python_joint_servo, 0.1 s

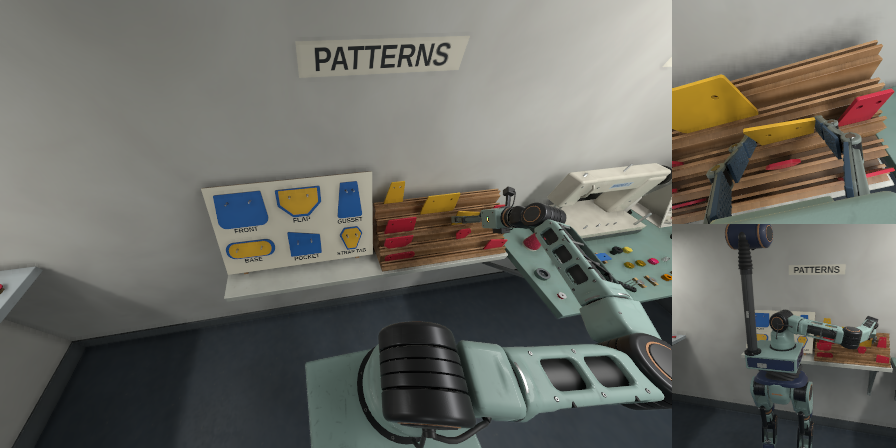R joints 104 98 89 87 -83 47 -22, 498 -488 145, 69 -1 -72, -1 -100 1, 98. Torso joints 437. Base. Head -10 48. Camera -2 121 772, 66 -12 -74, -18 -98 0
arm.servo_j([1.813, 1.716, 1.555, 1.524, -1.457, 0.818, -0.385])
arm.gripper.move(0.098)
torso.move(0.437)
base.move(0.000, 0.000, 0.000)
head.move(-0.176, 0.837)

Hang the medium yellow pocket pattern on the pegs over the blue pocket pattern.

arm.servo_j([1.814, 1.704, 1.560, 1.529, -1.450, 0.823, -0.379])
arm.gripper.move(0.086)
